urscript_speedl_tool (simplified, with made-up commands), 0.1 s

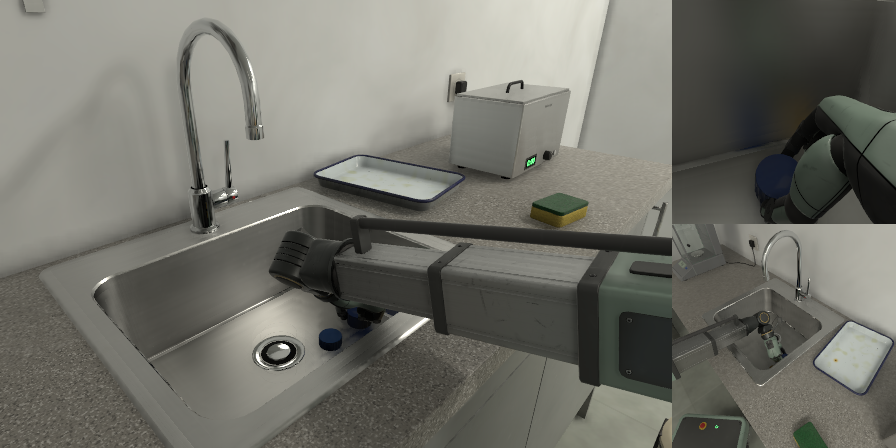R 41 508 697, -4 91 42, 99 -1 10, 26, tips 15 17 124, 16 72 125, 6 44 71, -10 40 63. Camera 1274, 0 42 91, 100 1 0

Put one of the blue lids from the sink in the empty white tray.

speedl(in_tool([0.049, -0.002, -0.103, 0.00, 0.00, 0.00]), a=5)
rq_move(225)
set_thumb([0.000, 0.000, 0.000])
set_index([0.000, 0.000, 0.000])
set_middle([0.000, 0.000, 0.000])
set_ring([0.000, 0.000, 0.000])
